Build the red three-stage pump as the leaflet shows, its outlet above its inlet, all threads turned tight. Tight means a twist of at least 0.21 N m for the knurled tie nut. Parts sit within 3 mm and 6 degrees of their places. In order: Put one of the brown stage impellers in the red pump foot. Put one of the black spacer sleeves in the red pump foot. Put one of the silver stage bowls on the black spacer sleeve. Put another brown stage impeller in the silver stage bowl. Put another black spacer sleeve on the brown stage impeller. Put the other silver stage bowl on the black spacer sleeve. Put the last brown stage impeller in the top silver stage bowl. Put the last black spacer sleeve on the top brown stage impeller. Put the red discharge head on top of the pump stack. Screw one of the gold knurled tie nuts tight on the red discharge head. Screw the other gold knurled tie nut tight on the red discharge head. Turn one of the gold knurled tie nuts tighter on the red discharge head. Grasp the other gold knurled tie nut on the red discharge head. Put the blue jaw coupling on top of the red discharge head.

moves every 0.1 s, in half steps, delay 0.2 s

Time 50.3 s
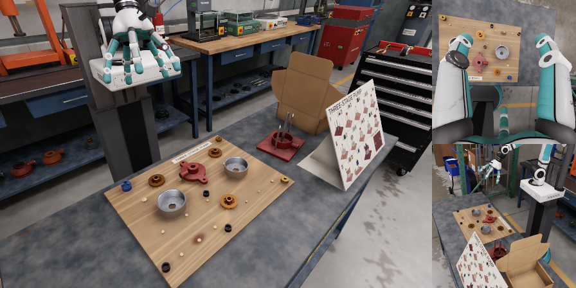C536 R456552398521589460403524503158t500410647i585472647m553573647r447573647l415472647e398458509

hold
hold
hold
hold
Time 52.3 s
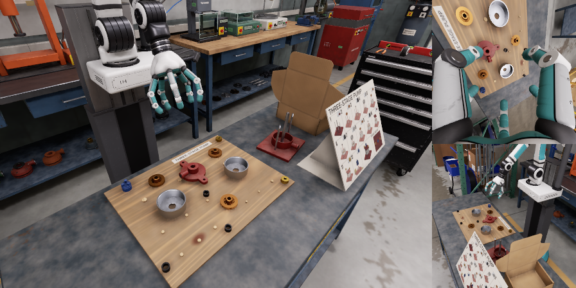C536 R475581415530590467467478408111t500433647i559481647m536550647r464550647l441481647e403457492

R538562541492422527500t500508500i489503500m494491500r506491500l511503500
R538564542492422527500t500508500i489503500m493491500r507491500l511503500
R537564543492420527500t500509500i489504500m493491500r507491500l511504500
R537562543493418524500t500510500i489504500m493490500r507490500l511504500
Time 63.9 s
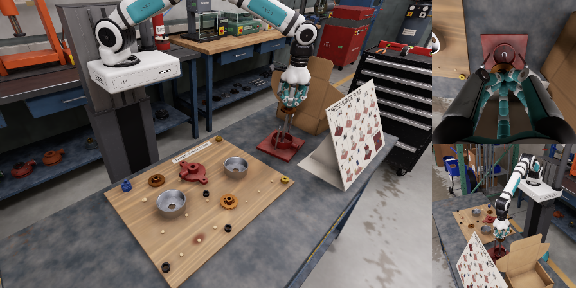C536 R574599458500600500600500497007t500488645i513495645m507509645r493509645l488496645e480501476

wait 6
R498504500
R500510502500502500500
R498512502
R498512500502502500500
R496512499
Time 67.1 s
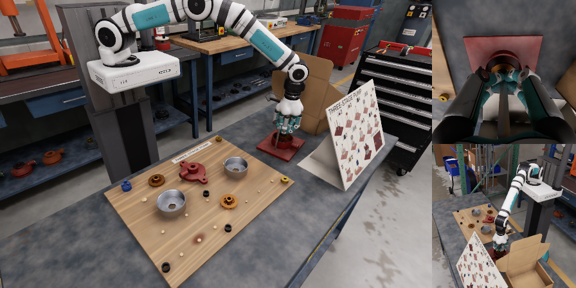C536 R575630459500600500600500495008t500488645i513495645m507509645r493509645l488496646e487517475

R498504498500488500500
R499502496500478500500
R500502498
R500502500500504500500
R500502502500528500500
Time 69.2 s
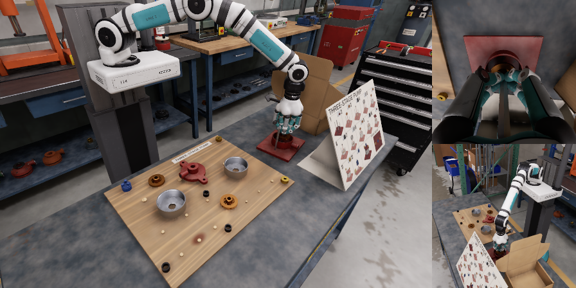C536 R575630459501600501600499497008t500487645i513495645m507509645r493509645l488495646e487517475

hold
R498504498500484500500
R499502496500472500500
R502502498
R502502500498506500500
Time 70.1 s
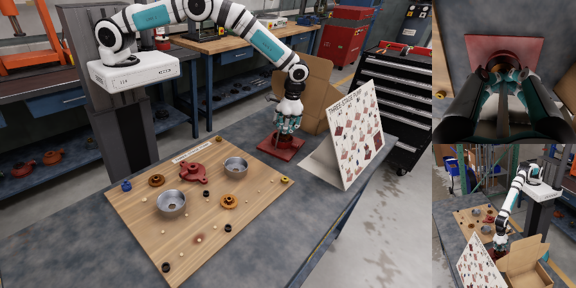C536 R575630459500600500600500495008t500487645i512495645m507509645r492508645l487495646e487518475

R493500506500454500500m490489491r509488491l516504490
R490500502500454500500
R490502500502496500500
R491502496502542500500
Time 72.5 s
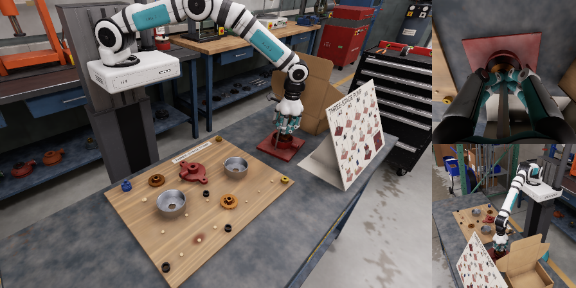C536 R575630459500600500599500489008t500487645i513495645m508509645r493509645l488496646e487517475

R494502499500498500500
R494502499500520500500
R494502499500524500500
R495502497500514502500
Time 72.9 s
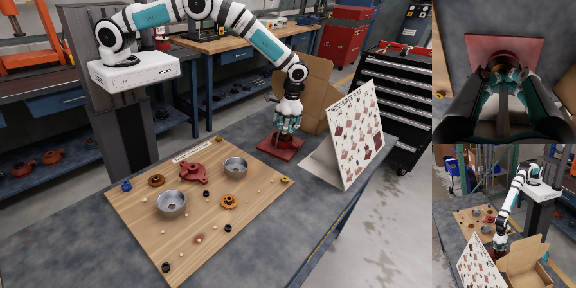C536 R575630459501600500600499500008t500487645i513495645m507509645r492509645l488495646e487517475

R498502498500492502500
R498502498500474500500m490488490r508487490
R498502500500486500500
R496504501500506500500
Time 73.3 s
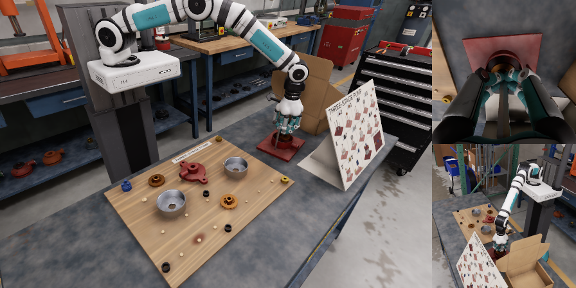C536 R575630459500600500600500493008t500487645i513495645m508509645r493509645l488496646e487517475

hold
R496506501500504500500
hold
hold
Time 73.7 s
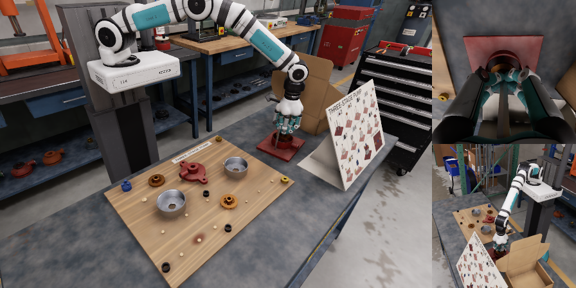C536 R575630459500600500600500496008t500487645i513495645m507509645r493509645l488495646e487517475

R497504497500484500500
R501502494500470500500
R501500496500482500500
R502500500500506500500
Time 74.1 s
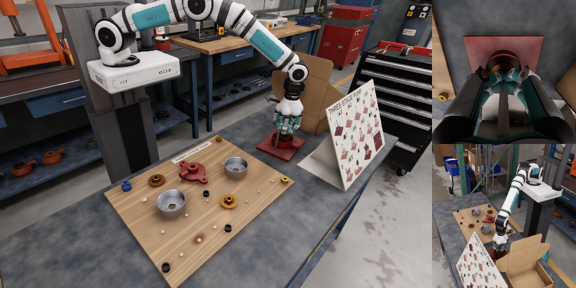C536 R575630459500600500600500500008t500487645i513495645m507509645r492509645l488495646e487517475

R503502503500538500500m492488491r510489491l515507489
R501500506500556500500
R497500507500524498500
R494500508500478498500
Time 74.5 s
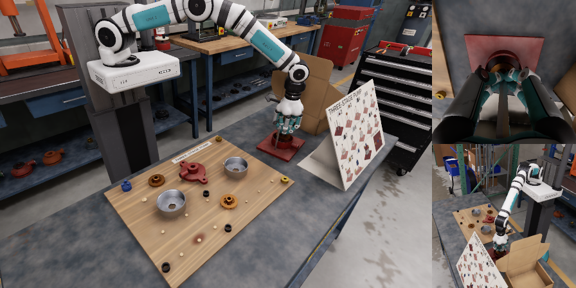C536 R575630459500600500600500495008t500487645i513495645m507509645r492508645l488495646e487518475

R491500506502452500500m490489492r508488492l516505490
R490500502502454500500
R489502498500498500500
R491502496500542500500t500510494i489502493m493486490r511487490l516506489
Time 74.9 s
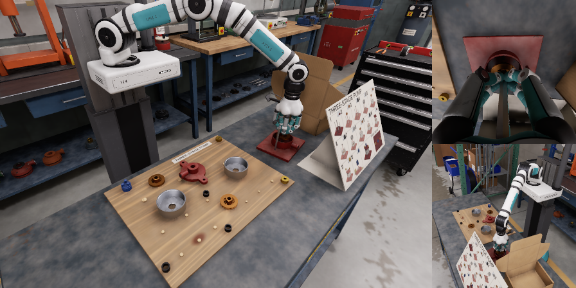C536 R575630459500600500600500501008t500487645i512495645m506509645r492509645l487495646e487517475

R492502494500548502500
R496500493500528502500
R499500494500482502500i488504493m489487489r507486490l515504490
R502500498500448500500
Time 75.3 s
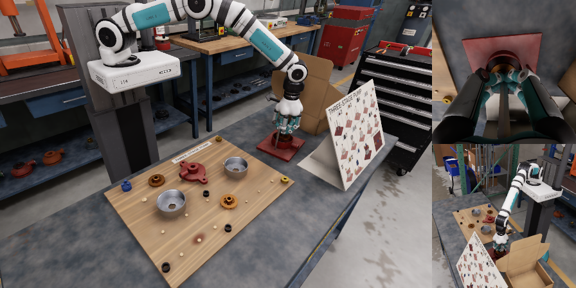C536 R575630458501600500599499486008t500488645i511495644m508509646r494510645l488497645e487516475

R500502500500472500500
R496502501500510500500
R496504501500518500500i489504493m490487490r509488491l514507490
hold
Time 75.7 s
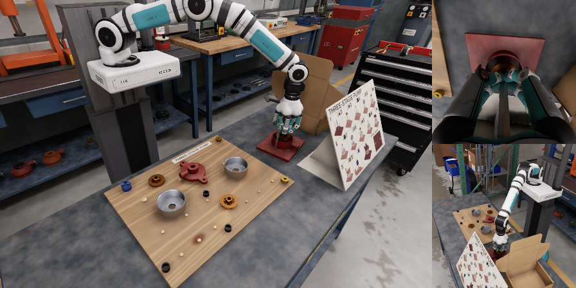C536 R575630459500600500600500503008t500487645i511495644m507509645r492508645l488494645e487518475

hold
R496500501
R496496501
hold
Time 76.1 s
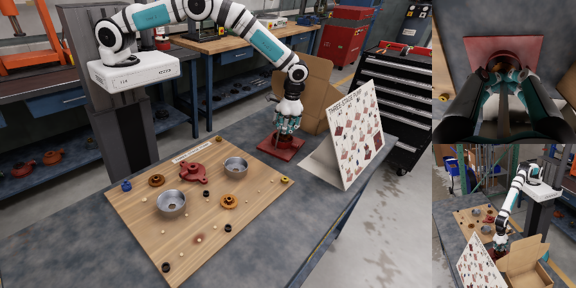C536 R575630459500600500600500495008t500487645i511495644m508509645r493509645l488495645e487517475

hold
hold
Rt500508495i492503495m492491492r506490493l511505493
R496496501500502500500t500503499i497501499m497497498r502496498l504502498
Rt500499500i501500500m501500500r500501500l499500500
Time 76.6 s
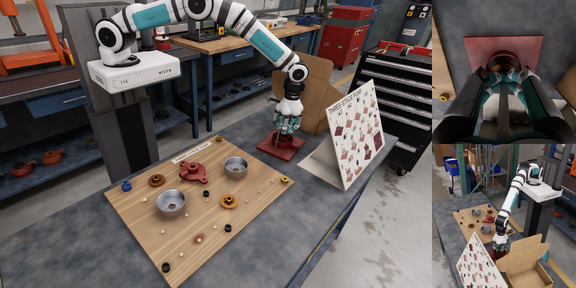C536 R575630459500600500600500495008t500487645i511495644m507509645r493509645l488495645e487517475

Rm501500500
Rt500499500m501501500r500500499l499499500
Rt500499500i501500500r499500500
Rt500497500i503499500m502503500r498502500l497499500
Rt500493500i508498501m505507500r495507500l493498500
R498498498t500492501i508498502m505508501r495508501l492498501
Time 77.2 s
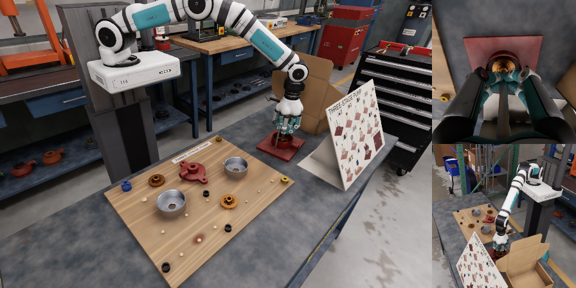C536 R575630459500600500600500494012t500486645i513495644m509511646r491511645l486495646e487517475

Rt500494501i507498502
R498496500t500498501i503499501m501503501r499503501
R496476501t500496500i505499500m502504500r498504500l496499500
R496452501t500493500i507498500m504506500r496506500l493498500
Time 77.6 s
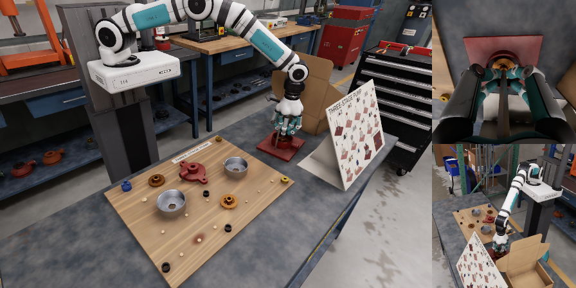C536 R575630459500600500600500494029t500478646i521493646m513518646r487518646l479493646e487517475

R496432499t500490500i510497500m506508500r494508500l490497500
R496420499t500492500m505507500r495507500
R498414500
R496414499i503499500
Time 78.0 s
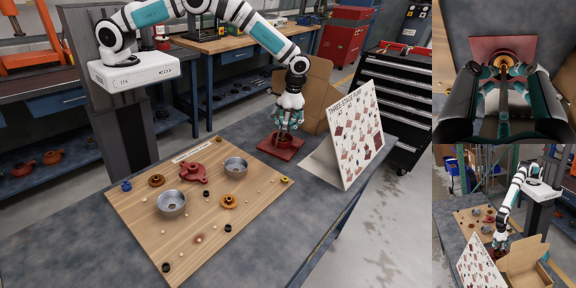C536 R575621459500600500600500494042t500470646i527491646m517523646r483523646l472491646e485512475

R478426485500502500500
R457442465l499500500
R438470446498504492500
R426498437496506482500
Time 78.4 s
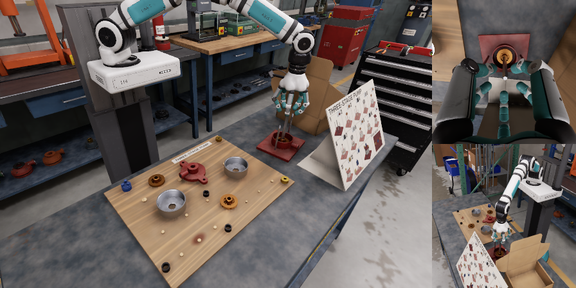C536 R573604457500600500600500494052t500466646i533489646m520528646r480528646l468489646e480501476

R419516434492506475500
R420524436489504472500
R420528436487504472500
R422530436488506474500
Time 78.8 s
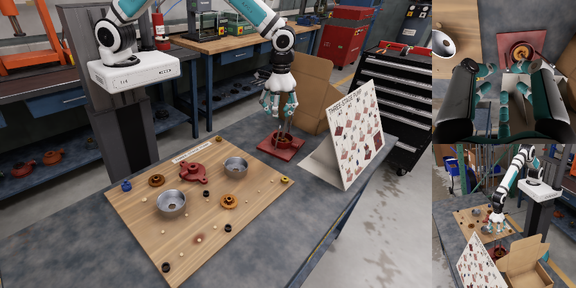C536 R558602444512599496599487490052t500466646i533489646m520528646r480528646l467489646e467486472

R424530437489506480500
R424530437489506488500
R424530437493506497500
R426532435497506503500
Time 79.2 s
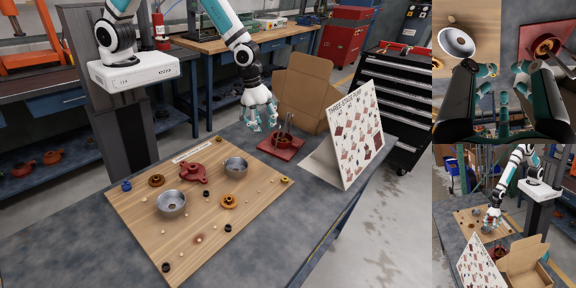C536 R542609430531594487594468489053t500466646i533489646m520528646r480528646l467489646e456478467

R428530435497506507500
R426530435500506510500
R426530435500506510500
R424530435500506508500
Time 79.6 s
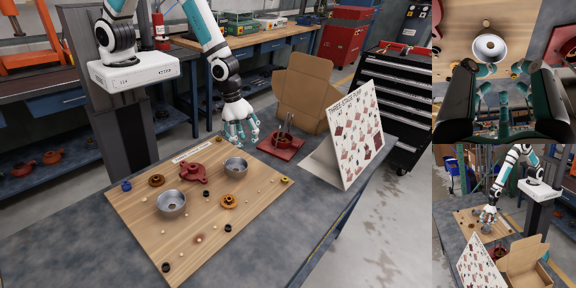C536 R526616416529594482594468486053t500466646i533489646m520528646r480528646l467489646e453478460

R424530435500506508500
R426530437500506508500
R430528438499504506500
R434528443499504506500
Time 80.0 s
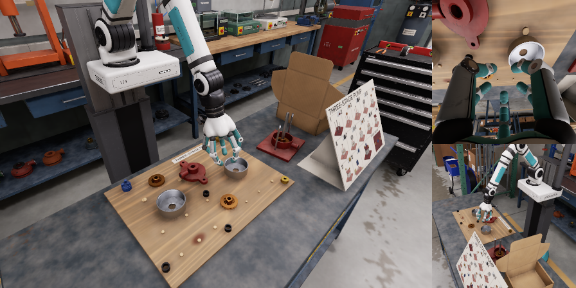C536 R509623401522596482595474481053t500466646i533489646m520528646r480528646l467489646e450480451

R448520454499504506500
R464512469501504506500
R480504486
hold
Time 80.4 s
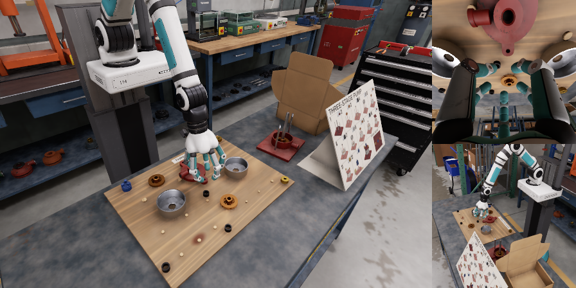C536 R495629389517597482595479479053t500466646i533489646m520528646r480528646l467489646e447484443

R498498500
hold
hold
R502508498505498505500m500499500l501500500
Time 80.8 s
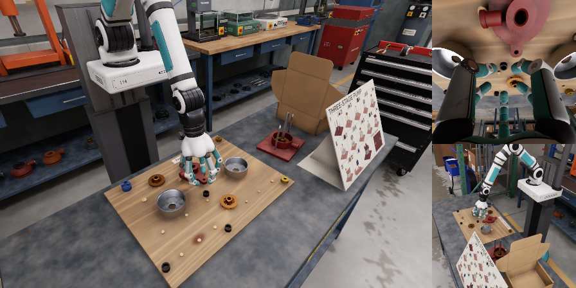C536 R493630387515597482595481477053t500466646i533489646m520528646r480528646l467489646e446485442

R505520493510496510500t500504500i496501500m498496500r502497500l504501500
R508530488513494513500
R507536486516492515500t500504500m497496500r502497500l504501500
R506540488516492515500t500504500i496501500m497496500r502497500l504501500
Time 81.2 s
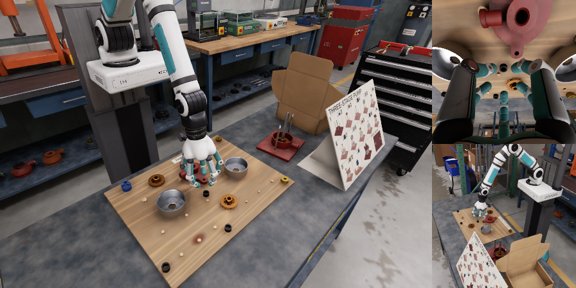C536 R494633386512598486596485478051t500467646i532489646m520527646r480527646l468490646e448488440

R505540493515494511500t500504500i496502500m497496500r502497500l504501500
R503534495510498506500t500504500m497496500r502497500l504501500
R500524498503500503500t500504500i496502500m497496500r502497500l504502500
R498512500t500504500i496501500m497496500r502497500l504502500
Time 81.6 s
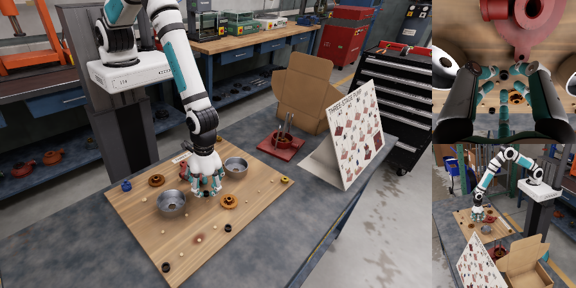C536 R495642384502600499598498483040t500472646i528491646m516522647r483524646l473491646e453499433

R498502502500500500500t500504500i497501500m497496500r503497500l504502500
R498500500t500504500i497501501m497496500r503496500l505501500
Rt500504501i497501501m497496500l505501500
Rt500504500i496501500m497496500r502496500l505501500
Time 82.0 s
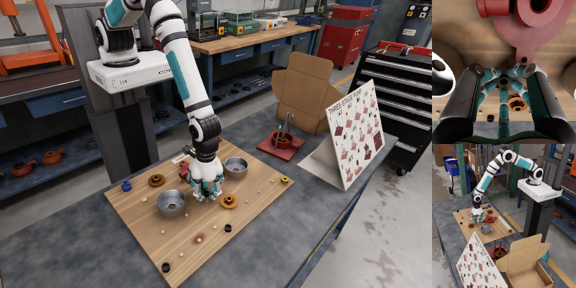C536 R495645384500600500598500483030t500477646i523493646m513517647r485520646l477493647e454502432

Rt500505500i495502500m497496500r503496500l505502500
Rt500505500i495502500m496496500r503496500l505502500
Rt500499500i495502500m499499499r503496500l501500500
Rt500499499i495502500r503496500
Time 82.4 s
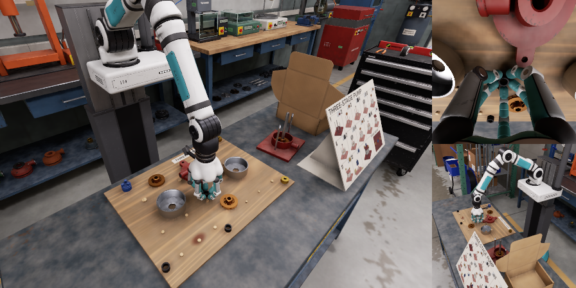C536 R495645384500600500598500483020t500482647i519494647m510513647r488516647l483494647e454502432

Rt500504498i497501498m496495497r502498498l505502497
Rt500510496i490503494m492489494r506492494l512504494
Rt500514494i484505490m488484490r510487490l519506490
R498494500t500514492i482506488m487482487r511485489l520506488
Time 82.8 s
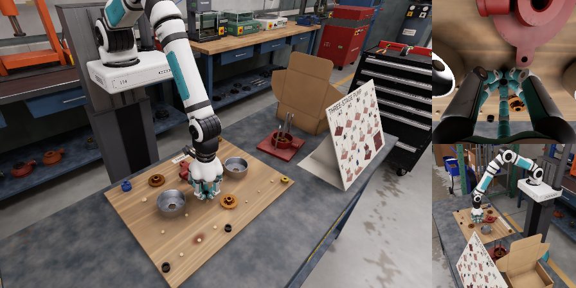C536 R496645384500600500598500483017t500483647i516495647m509513647r490514647l483495647e454502432

R498476502i483505489
R504454507
R522438524492498494500t500513493
R541434544487496487500
